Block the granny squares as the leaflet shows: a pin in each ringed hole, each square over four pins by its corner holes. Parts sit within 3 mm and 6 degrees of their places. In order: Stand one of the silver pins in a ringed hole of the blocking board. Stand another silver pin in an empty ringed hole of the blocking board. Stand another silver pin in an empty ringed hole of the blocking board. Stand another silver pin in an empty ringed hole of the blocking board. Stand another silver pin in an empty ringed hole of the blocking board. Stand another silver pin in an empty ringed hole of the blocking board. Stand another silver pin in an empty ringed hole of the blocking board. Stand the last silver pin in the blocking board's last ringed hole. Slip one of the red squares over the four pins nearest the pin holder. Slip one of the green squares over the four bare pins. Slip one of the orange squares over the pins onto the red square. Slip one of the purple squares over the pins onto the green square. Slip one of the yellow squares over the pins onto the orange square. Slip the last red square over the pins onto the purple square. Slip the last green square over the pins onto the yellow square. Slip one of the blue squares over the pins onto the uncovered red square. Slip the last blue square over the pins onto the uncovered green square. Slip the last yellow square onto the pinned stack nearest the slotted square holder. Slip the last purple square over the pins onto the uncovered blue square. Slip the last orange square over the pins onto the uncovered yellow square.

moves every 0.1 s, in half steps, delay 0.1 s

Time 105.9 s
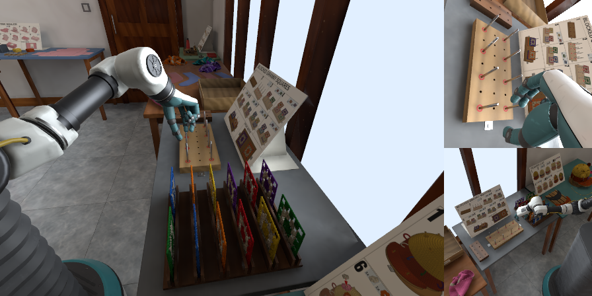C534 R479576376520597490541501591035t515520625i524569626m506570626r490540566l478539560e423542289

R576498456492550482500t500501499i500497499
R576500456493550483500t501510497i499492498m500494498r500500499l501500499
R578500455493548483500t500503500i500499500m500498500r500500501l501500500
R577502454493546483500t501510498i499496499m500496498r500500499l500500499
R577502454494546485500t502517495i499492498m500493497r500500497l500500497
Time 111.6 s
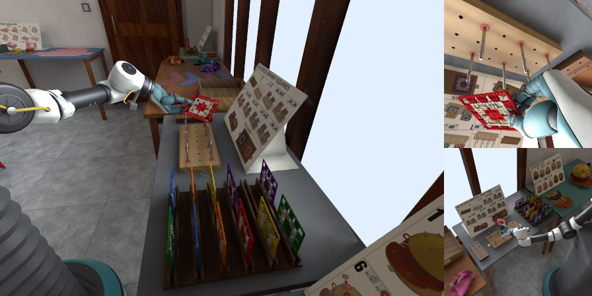C534 R474573422598503519490592537001t515539624i523555625m506554625r490543556l478542551e393541339

R466542540456448491500
R476540530461454492500
R485532518470464496500
R492520507480476498500
R497508502490488499500
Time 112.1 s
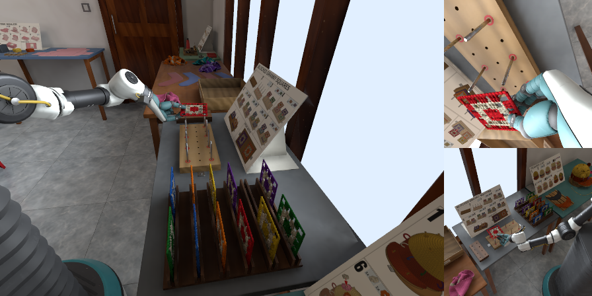C534 R466584433582511556490599496001t515539624i523555625m506554625r490543556l478542551e392538343

hold
R497496499
R497496499500500500500
R498498497
R503504489499500498500
R509512483496498498500
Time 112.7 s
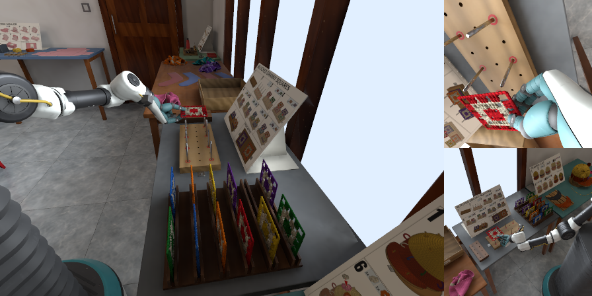C534 R466586434579513560490599491001t515539624i523555625m506554625r490543556l478542551e393538343

R506520487496498498500
R500522493499500498500
R496514498
R497504499
hold
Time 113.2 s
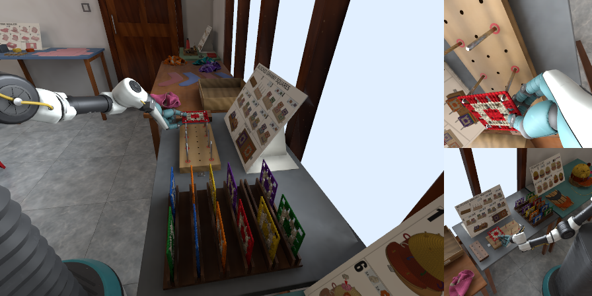C534 R467591432579513561492599489001t515539624i523555625m506554625r490543556l478542551e394538342

hold
hold
hold
R499494498
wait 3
R499504498499500505500
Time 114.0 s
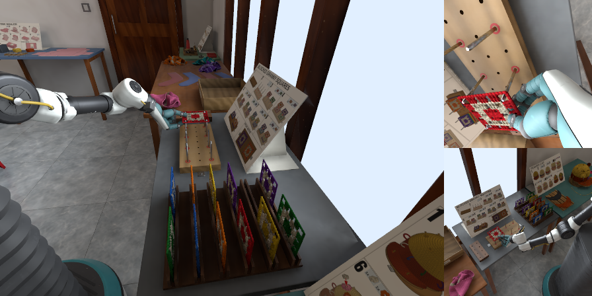C534 R467591432579513561492599490001t515539624i523555625m506554625r490543556l478542551e394538342

R499512498498500513500
R499514498497500515500
R497516499497500515500
R499516498497500515500
R500514500498500517500
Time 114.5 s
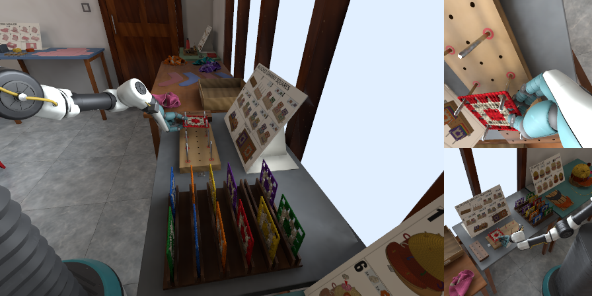C534 R467595431577523560481597488001t515539624i523555625m506554625r490543556l478542551e396537344

R500512500497500515500
R497510499496500514500t500510497i499495499m500494497
R497504499t500503499i500498499m500498499
R497498499t500499500i500501500m500501500
Rt500497500i500504500m500504500
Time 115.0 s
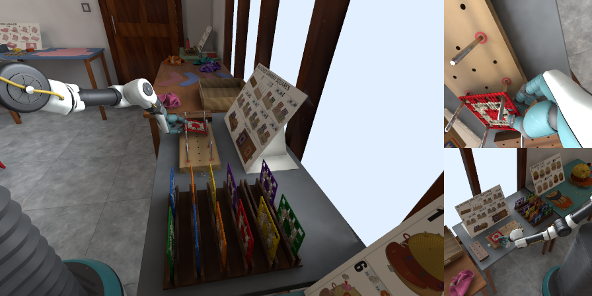C534 R468599432574532560471595486002t515538625i523555625m506554625r490543556l478542551e399534346

Rt500497500i500504500m500504500
Ri500503500
Rm500502500r500498502l500499502
Rm500502500r500498504l500498504
R497496499501500502500l501497504
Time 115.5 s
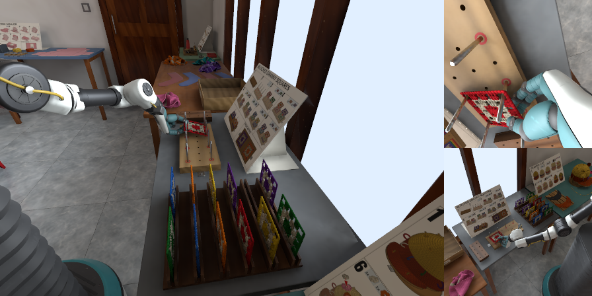C534 R468599432574532560471595486010t515534625i524560625m506559625r490542557l478541552e399534346

R497498499499500510500r500499506l501499505
R496500498497500518500
R492498498497500523500r500500504l500500503
R485498497498500524500r500500502
R479502496496500521500l500500501
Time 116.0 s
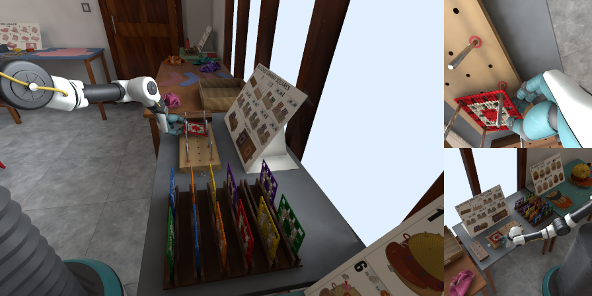C534 R466600431569542559459590484011t515534625i524560625m506560625r490540564l479539558e400533347

R476506495496500516500
R479504496497500511500r500500501l500500501
R485498497500500507500
R492498498
R499498498
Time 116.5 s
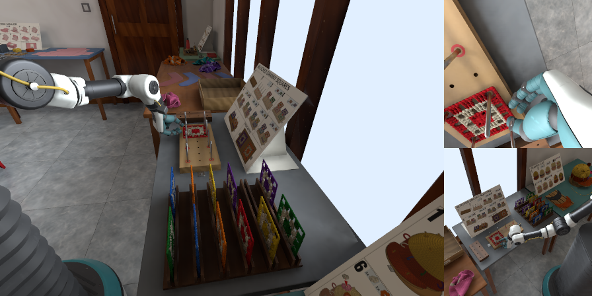C534 R462602431564551558449584483011t515534625i524560625m506560625r490540566l478539559e401533347

R504498500
R505496501
R504496500
hold
R502496499
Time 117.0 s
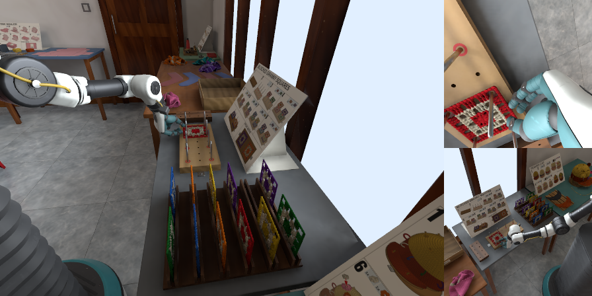C534 R463602431564551558449584483011t515534625i524560625m506560625r490540566l478539559e402532348

hold
hold
hold
R486480496503506501500
R477466488508516502500t500495500i500505500m500504500
R477458465519534505500
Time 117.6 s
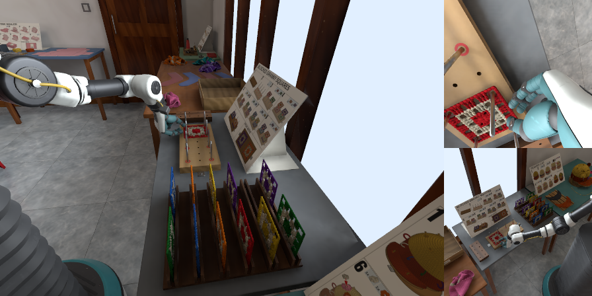C534 R463601431564551558448584484011t515534625i524560625m506560625r490540566l478539559e402533347

R487460441527552507500
R496462421532562512500t500499500i500501500
R502464411535566512500
R511466402537568513500
R513468402539568512500
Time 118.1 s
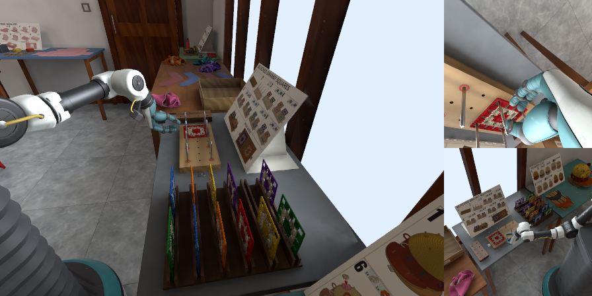C534 R461591415581546536444578527020t515529625i524564625m506564625r490540566l478539559e393546328

R516468403539568512500
R517470401541568511500
R518472400541568511500
R518476400541568511500
R519476397543568510500
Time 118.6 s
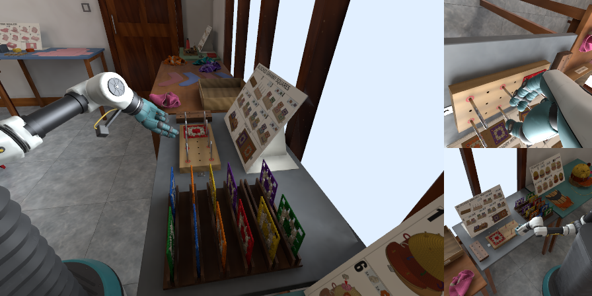C534 R466584388587549501469553579020t515529625i524564625m506564625r490540566l478539559e391553305

R519478397542566508500
R518480395541566507500
R521482391541568507500
R521484389541570507500
R523486383538570506500
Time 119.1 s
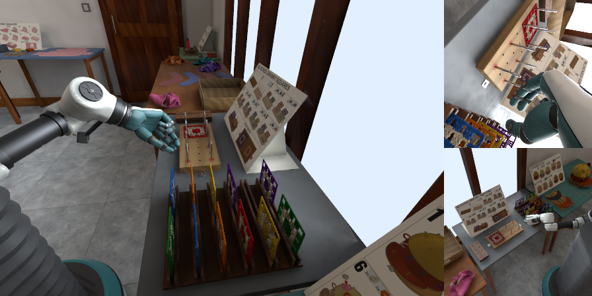C534 R470580362576560475515522597020t515529625i524564625m506564625r490540566l478539559e395551280

R524490380537570504500
R523492376537570504500
R522496374536570507500
R522498377532568507500
R521500389529564506500
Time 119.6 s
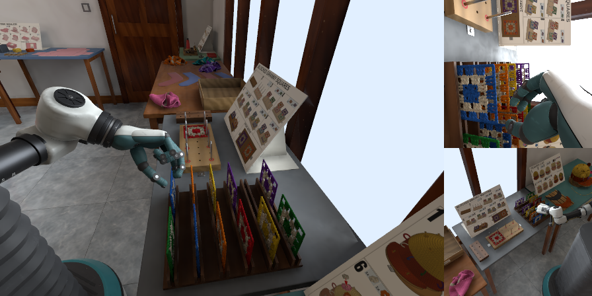C534 R475578327548578459573491568020t515529625i524564625m506564625r490540566l478539559e410537255

R519502404527560507500
R513504430520548507500
R508502461515536505500
R503502485506522503500
hold
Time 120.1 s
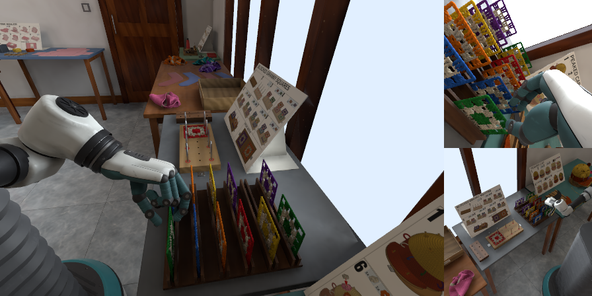C534 R479580305524589462595485526020t515529625i524564625m506564625r490540566l478539559e430512243

hold
hold
R500498500
R500498500500500500500
R500512504
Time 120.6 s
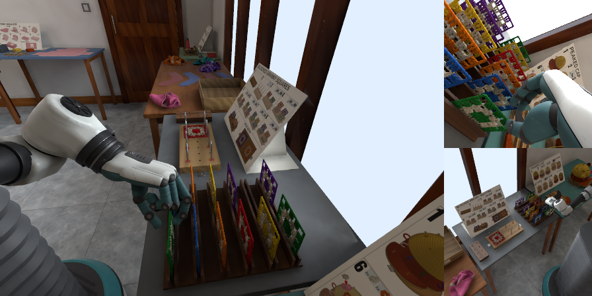C534 R479580304522589461596486522020t515529625i524564625m506564625r490540566l478539559e430512243

R501530506500502500500t500502500i500497500m500498500
R499538505t500505499i500498500l501500500
R498534504500502500500t500503500i500498500m500498500
R498522504t500505500i500495500m500495500
hold
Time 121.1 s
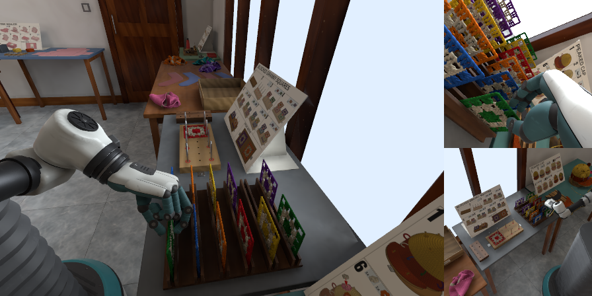C534 R479587305521589461597486521015t515533624i524562625m506562625r490540566l479539559e421523245

Rt500505500i500495500m500495500
Rt500505500i500495500m500495500
Rt500505500i500495500m500495500
Rt499500500i500494500m500499500
Rt500506498i499498499m500498499
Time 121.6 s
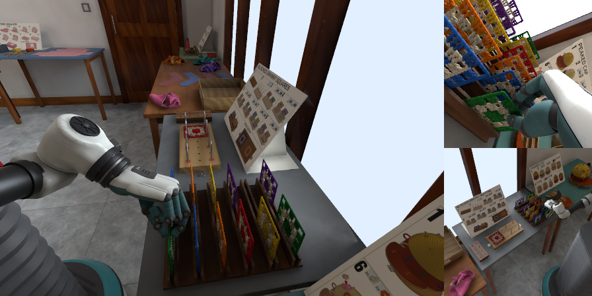C534 R479588305521590461597486521003t515537625i524556626m506556626r490540566l479539559e420524246

Rt501512495i499496497m499496497r500500498l500500498
Rt502517494i498495497m499494497r500500497
R499496503i498493497r500500497l501500497
R499476503m500493497r500500497
R499450503t502514495r500500497l501501498
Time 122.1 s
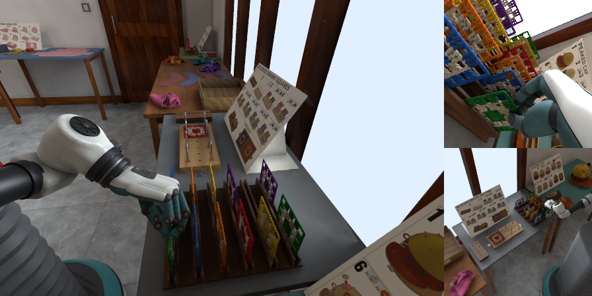C534 R479588305521590461597486520001t515539624i523555625m506556625r490540563l479539557e420524245

R498436508489490497500r500500497l500500498
R495438515474478494500
R493442527461468492500r500501497l500500498
R491448540456460491500
R490456554450456489500
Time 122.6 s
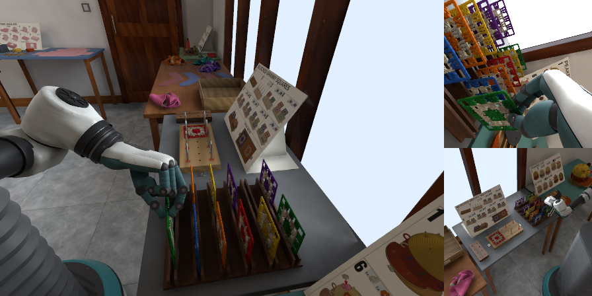C534 R479574307530582451593487536001t515539624i523555625m506555625r490540559l479539554e427518245

R488462564446452487500r499501498l500501498
R488468571444450486500
R490474575445448488500
R489482578447448489500r500501499l500501499
R491488581447446489500
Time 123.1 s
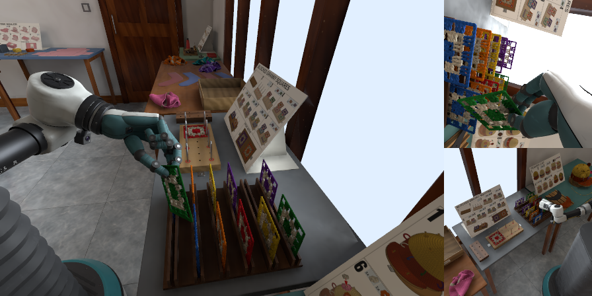C534 R477564322561551439568505573001t515539624i523555625m506555625r490542557l478541551e407540260

R492494583447446489500
R490500584446446490500
R490504584447448491500
R491510586447446491500
R494516586448446493500
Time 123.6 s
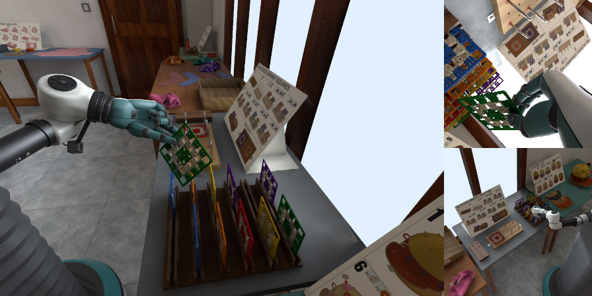C534 R476562344589518458532539586001t515539624i523555625m506555625r490542556l478541551e395550275

R494522586448446493500
R493526585446448494500
R494530582446448494500
R493534580446448494500
R493538576446450494500
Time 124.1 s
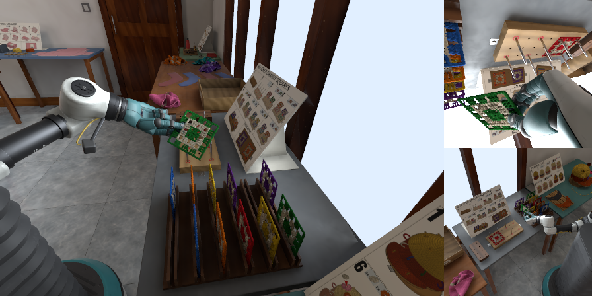C534 R475567368600501499499576565001t515539624i523555625m506555625r490542556l478541551e390553288

R493544573443450493500
R495546567442450492500
R495546556445454492500
R494542542449458492500
R494534526459466493500t501513495r500501500
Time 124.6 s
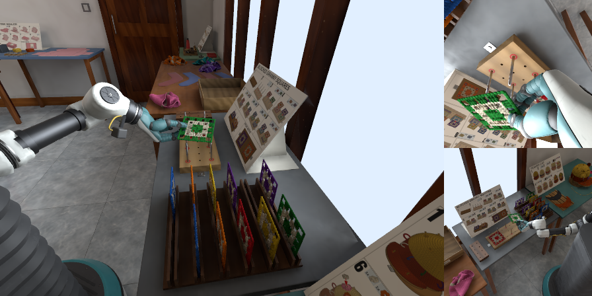C534 R474579388591505540487598517001t515539624i523555625m506555625r490542556l478541551e390553302

R498522513472476495500
R499510505483486498500
R498502501493494500500
hold
hold
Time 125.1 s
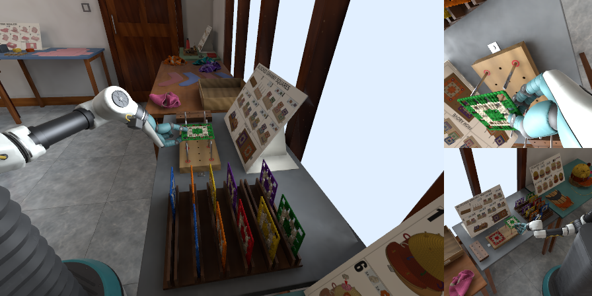C534 R473585392582513555490599492001t515539624i523555625m506555625r490543556l478541551e392552306

R499498498
R500508500499498498500
R498520501
R498522501
R498520501
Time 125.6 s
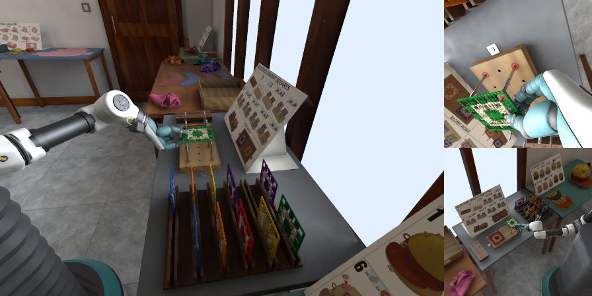C534 R473588392582513556490599491001t515539624i523555625m506555625r490543556l478541551e392552306

R498510501
hold
hold
R500504500499500505500
R500512500498500513500
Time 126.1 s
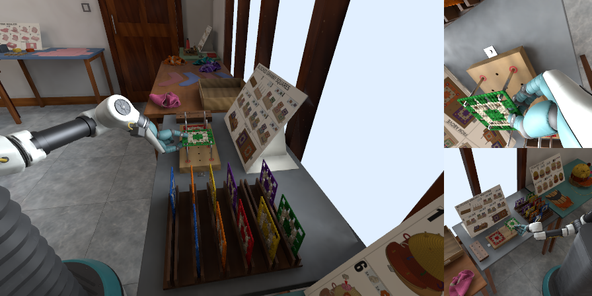C534 R473591392582513556490599491001t515539624i523555625m506555625r490543556l478541551e392552306

R501516502497500515500
R501516502497500515500
R501516502496500516500
R500516500497500518500
R500514500497498515500
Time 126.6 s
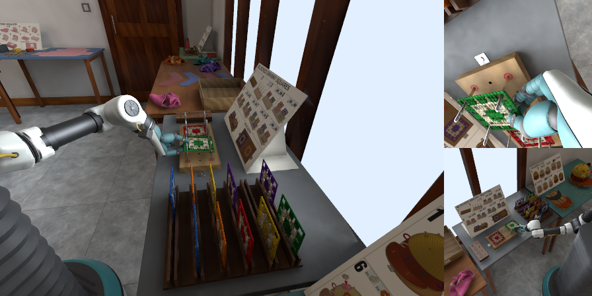C534 R474596392579526555476596488001t515539624i523555625m506555625r490543556l478541551e395552308

R500510500498500513500t500510497i499495498m499495498
R498504501t500503499i500498499m500498499
R498500501499500503500t500499500i500501500m500501500
R497498499t500497500i500503500m500503500
Rt500497500i500504500m500504500
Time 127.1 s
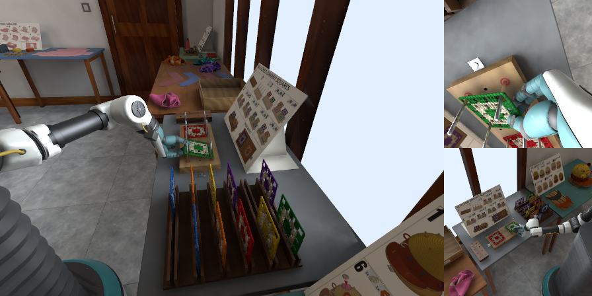C534 R474599392577533555469594487004t515537625i523556625m506556625r490543556l478541551e398551309

hold
Rt500498500i500502500m500502500r500499502l500499501
Rl501497503
R497498499501500502500m500501500r500498506l500499504
R497498499499500510500r500499504l500499503
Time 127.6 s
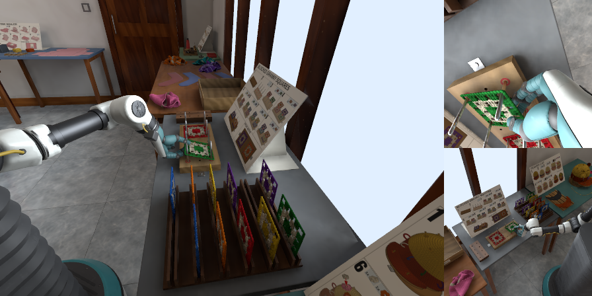C534 R474599392577533555469594487011t515534624i523560625m506560625r490542558l478539553e398551309

R495500499497500518500l500501504
R489498501497500523500r500500502
R486500499495500524500l500501503
R480502498496500521500r500500502
R477506497497500515500r500500502l501500501
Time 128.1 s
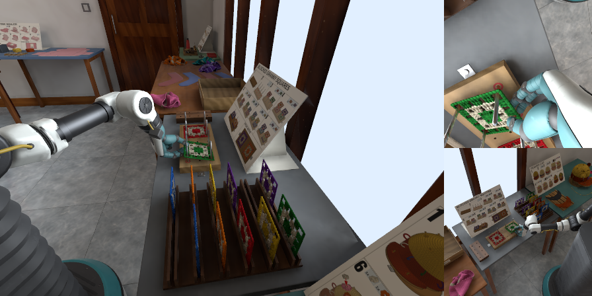C534 R472600392570547554454587485011t515534624i523560625m506560625r490541563l478540558e402550310

R480506498499500510500r500500502
R487500498500500507500l501499501
R495498499r500499501
R500498500r500499501
R503500501
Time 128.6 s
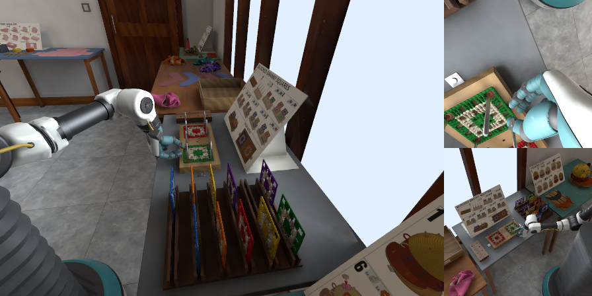C534 R468602391566552554447584484011t515534624i523560625m506560625r490541565l479539559e402550310

R504498500
R504496500
R503496501
hold
hold
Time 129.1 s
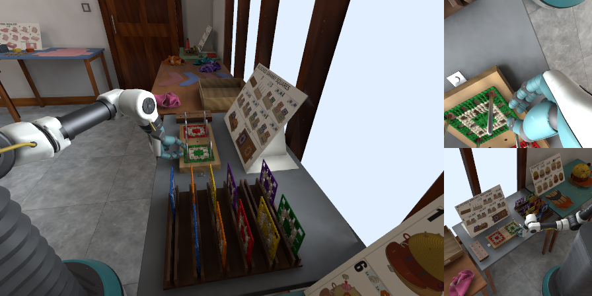C534 R470602392566552554447584484011t515534624i523560625m506560625r490540566l479539559e403550310

hold
R490484499503506501500
R481472495509514499500t500495500i500504500m500504500
R479468487519532501500
R482470480526548501500
R490470474533560502500t500499500
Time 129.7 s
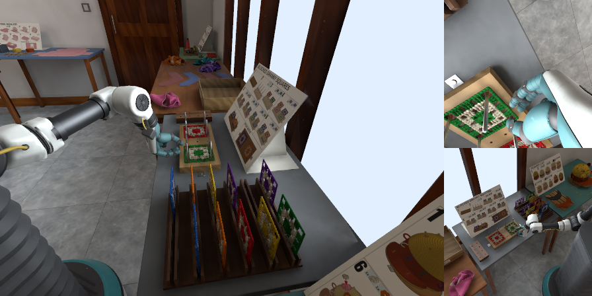C534 R468599391570550551446584491016t515531624i523562625m506563625r490540566l479539559e400551307

R495468466538566501500
R501468462539568503500
R505468460539568503500
R511468459537566504500
R514470455540566505500
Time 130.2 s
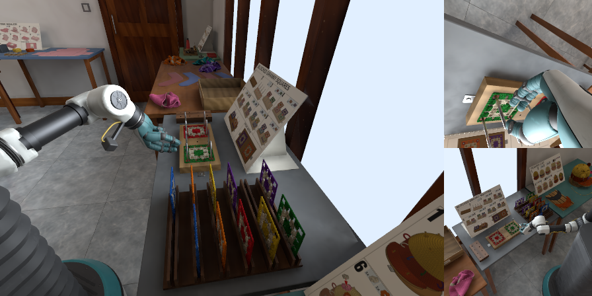C534 R468590380590541516457575551020t515529624i523564625m506564625r490540566l479539559e393553298

R518470455540566505500
R520472454540566505500
R523472455540566505500
R524474454540566505500
R526478453541566504500
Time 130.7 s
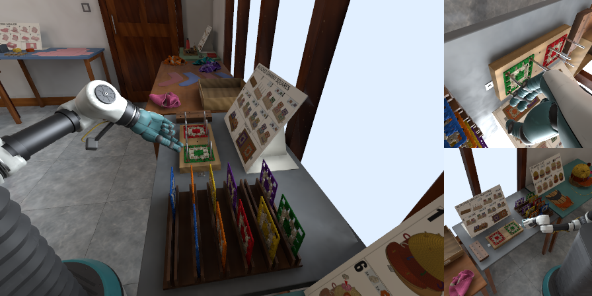C534 R472584368587545481492551585020t515529624i523564625m506564625r490540566l479539559e394552291

R528480452541566504500
R528480452543566503500
R529482454542566501500
R527488455540566502500
R527490455540566502500
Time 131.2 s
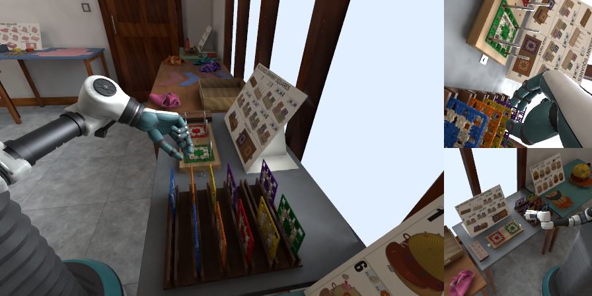C534 R479579353563563454548515586020t515529624i523564625m506564625r490540566l479539559e402550285

R525492456539566500500
R525496458539564500500
R521500465537562500500
R516502472532556500500
R509500483525544499500
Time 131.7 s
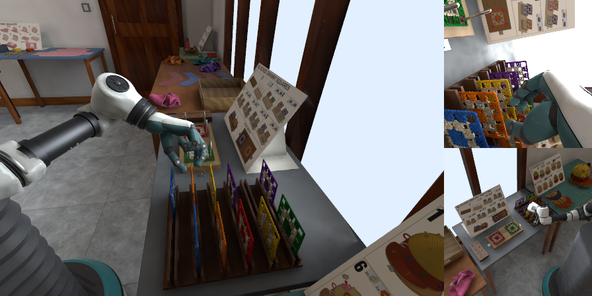C534 R485579342534581452588491546020t515529624i523564625m506564625r490540566l479539559e411547283

R502500492516528500500
R499498498507514500500
hold
hold
hold
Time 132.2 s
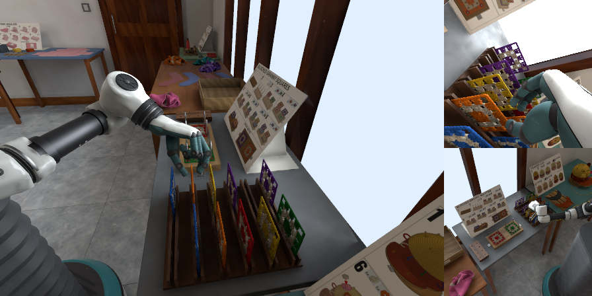C534 R486580339523587457596486523020t515529624i523564625m506564625r490540566l479539559e413546284

hold
hold
R498498504
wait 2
R498498501
hold
R498500501500502500500
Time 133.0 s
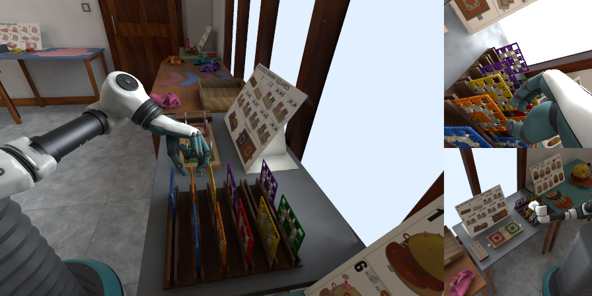C534 R486580340523587457596486524020t515529624i523564625m506564625r490540566l479539559e413547285

R498516501
R500532500502504499500t500501500
R499536498t501506499i500498499m500497499r500500499
R500528500t500505500i500495500m500495500r500500501
R498516501t500504500i500496500
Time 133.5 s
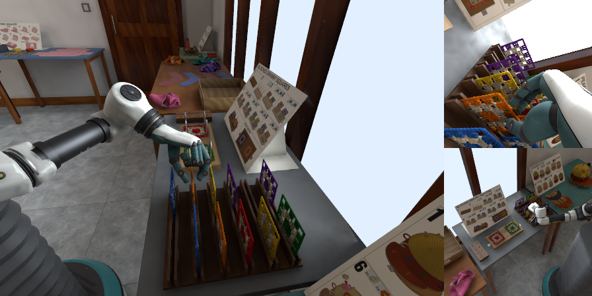C534 R486587339522587457597486521015t515532624i523563625m506563625r490540565l479539559e411547286

Rt500503500i500497500m500496500
R498498501t500504500i500496500m500495500
Ri500496500m500495500r500500499
Rt500504500i500496500m500495500
Rt500499500i500495500m500500499
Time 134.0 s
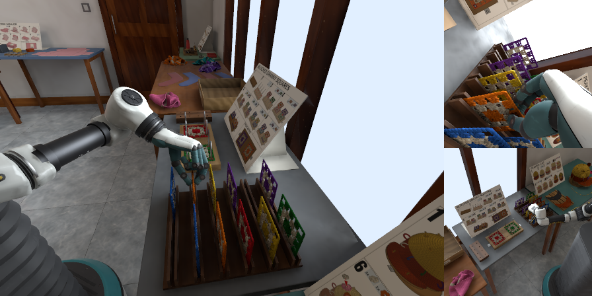C534 R486588340522587457597486521004t515537624i523556625m506556626r490540566l479539559e411548286

Ri500495500m500501500
Rt500504499i500499499m500498499
Rt501511497i499499499m500495499r500500499l500500499
Rt501516495i499496498m499492497r500500497l500500497
Rt501515495i499494498
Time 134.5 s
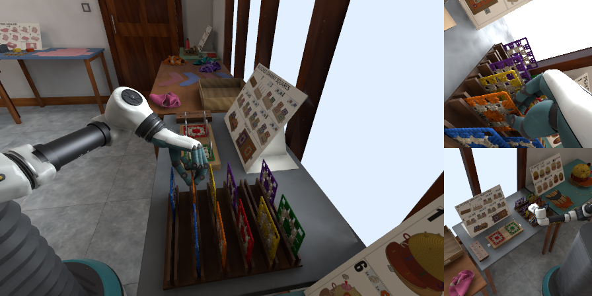C534 R486588340522587457597486521003t515537624i524555625m507555625r490540566l479539559e411548286

R498494501i499493497m499492496r500500497l501500497
R498472501r500500497
R497448502497498499500r500500497l501501498
R494438510487488498500i498494498r500500497l500500498
R492440523474474494500
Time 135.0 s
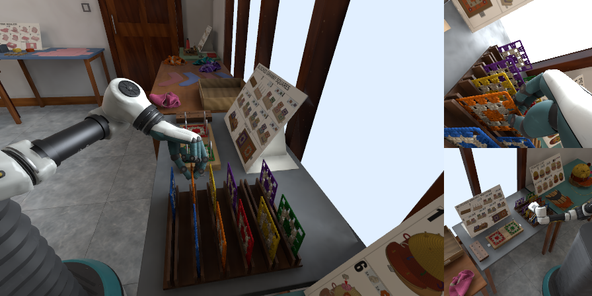C534 R486582340523587456596486523001t515538624i524554625m506555625r490540560l479540555e412547285

R485448546461460492500r500501497l500500498
R479458565454452492500
R479466579449448492500
R477472585448446490500r499501499l500501499
R477478589447444491500
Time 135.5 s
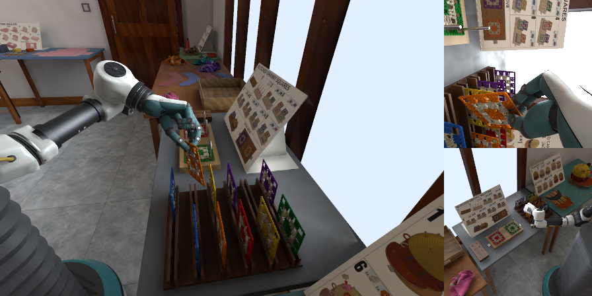C534 R483570354548564441579497561001t515538624i523555625m506554625r491541557l479540552e405550297

R479484588449446492500
R480490590449446492500r500502499l500501499
R480496590449446492500
R479500588448446493500
R480502585448448493500
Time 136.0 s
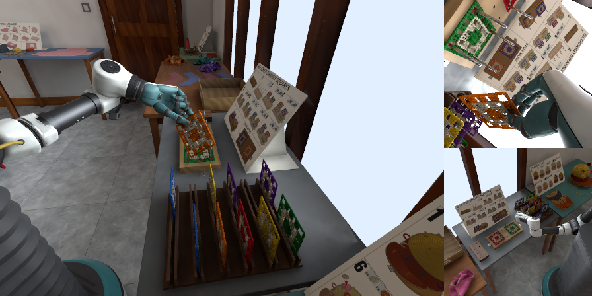C534 R479566378580533449543528586001t515538624i523555625m506554625r490543556l478542551e395551313

R480506585448448493500
R480510585448448493500
R480514583448446490500
R480516578448446490500
R480520574448448493500
